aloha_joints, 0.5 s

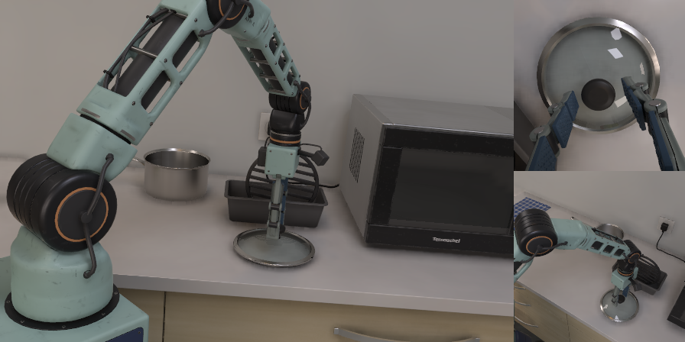R joints 1 35 12 93 -9 53 -109, 556 71 63, 0 -1 -100, -83 -55 0, 60. Torso joints 398. Camera -295 -630 537, 70 64 -31, 69 -72 9
[0.013, 0.612, 0.208, 1.625, -0.156, 0.920, -1.901, 0.44, 0.398]

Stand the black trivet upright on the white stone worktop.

[-0.210, 0.504, 0.157, 1.611, -0.338, 0.984, -1.669, 0.42, 0.398]
